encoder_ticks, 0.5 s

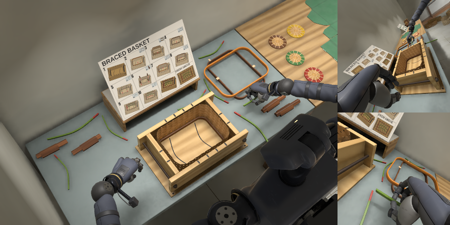R joints 21 73 -48 104 55 -33 38, 488 -357 833, -1 21 -98, 100 3 0, 0, tips 18 37 106, 19 52 108, 6 44 63, -10 42 56, -21 38 54. L joints 85 90 -95 110 137 -48 -69, 439 315 1023, 13 -28 -95, -39 87 -31, 14, tips 15 -32 125, 24 -61 125, 6 -61 125, -10 -40 66, -22 -39 60. Torso joints 730. Base. Camera -98 555 2410, 42 -31 -86, -59 -81 0
2286,2880,1507,3234,2673,1675,2486,0,18,37,106,19,52,108,6,44,63,-10,42,56,-21,38,54,3015,3067,971,3299,3607,1499,1266,14,15,-32,125,24,-61,125,6,-61,125,-10,-40,66,-22,-39,60,730,0,0,2048

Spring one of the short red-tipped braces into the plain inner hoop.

2394,2872,1493,3166,3154,1554,1822,0,20,54,95,22,36,96,6,44,63,-11,42,56,-20,38,55,3015,3067,971,3298,3607,1499,1266,14,15,-32,125,24,-62,125,6,-61,125,-10,-40,66,-21,-39,60,730,0,0,2048
